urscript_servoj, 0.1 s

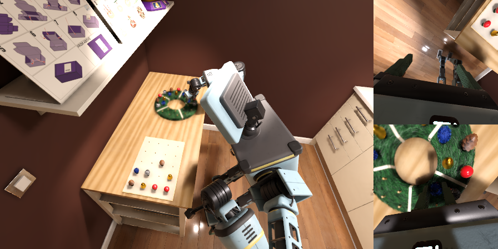R joints 87 122 -79 121 -103 60 -109, 259 -646 910, 16 -30 -94, -89 -46 -1, 31. L joints 143 63 -83 125 117 -106 67, 364 278 1104, 1 0 -100, 0 -100 0, 110. Torso joints 400. Base. Camera 499 458 1837, -14 -66 -73, -98 18 3
servoj([1.5112, 2.1279, -1.3740, 2.1053, -1.8053, 1.0549, -1.9105]) # right
rq_move(184) # right
servoj([2.4960, 1.0994, -1.4568, 2.1833, 2.0424, -1.8561, 1.1658]) # left
rq_move(0) # left
set_torso([0.400])
set_base([0.000, 0.000, 0.0000])

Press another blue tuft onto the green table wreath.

servoj([1.4886, 2.1007, -1.3921, 2.1035, -1.8527, 1.0507, -1.8724]) # right
rq_move(255) # right
set_base([0.000, 0.000, 0.0004])
